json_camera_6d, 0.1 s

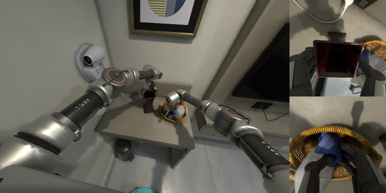R 220 145 867, 12 57 82, -89 -31 35, 13, tips 0 -15 144, 23 10 146, 0 16 147, -23 2 145. L 37 -12 840, 3 73 68, 98 -15 12, 92, tips 0 58 144, 23 -51 146, 0 -51 146, -23 -51 146. Camera 1507, 0 -73 -68
{"right": {"position": [0.220, 0.145, 0.867], "rotation": [-0.449, 0.763, -0.465, -0.886, -0.310, 0.345], "gripper": 0.013, "thumb": [0.000, -0.015, 0.144], "index": [0.023, 0.010, 0.146], "middle": [0.000, 0.016, 0.147], "ring": [-0.023, 0.002, 0.145]}, "left": {"position": [0.037, -0.012, 0.840], "rotation": [-0.188, -0.666, 0.722, 0.982, -0.153, 0.115], "gripper": 0.092, "thumb": [0.000, 0.058, 0.144], "index": [0.023, -0.051, 0.146], "middle": [0.000, -0.051, 0.146], "ring": [-0.023, -0.051, 0.146]}}

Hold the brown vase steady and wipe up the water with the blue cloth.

{"right": {"position": [0.220, 0.145, 0.868], "rotation": [-0.449, 0.762, -0.466, -0.885, -0.310, 0.347], "gripper": 0.062, "thumb": [0.000, -0.044, 0.144], "index": [0.023, 0.041, 0.146], "middle": [0.000, 0.040, 0.146], "ring": [-0.023, 0.042, 0.145]}, "left": {"position": [0.037, -0.012, 0.840], "rotation": [-0.188, -0.666, 0.722, 0.982, -0.153, 0.115], "gripper": 0.094, "thumb": [0.000, 0.060, 0.144], "index": [0.023, -0.053, 0.146], "middle": [0.000, -0.053, 0.146], "ring": [-0.023, -0.053, 0.146]}}
